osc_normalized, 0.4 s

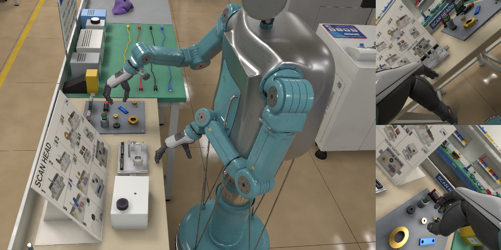R 483 -270 908, -1 0 -100, 100 8 -1, 38, tips 15 20 124, 24 73 125, 6 73 125. L 282 -16 814, -2 0 -100, -100 0 2, 96, tips 15 12 123, 21 -106 124, 4 -112 124. Base. Camera 478 917 1775, -19 -74 -64, -98 17 9

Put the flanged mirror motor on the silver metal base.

[0.293, 0.154, -0.001, 0.005, -0.004, 0.026, 0.21, 0.000, 0.000, 0.000, 0.000, 0.000, 0.000, 0.000, 0.000, 0.000, 0.000, 0.000, 0.000, 0.000, 0.000, 0.000, -0.89, 0.000, 0.000, 0.000, 0.000, 0.000, 0.000, 0.005, 0.030, 0.000, 0.000, 0.000, 0.000]
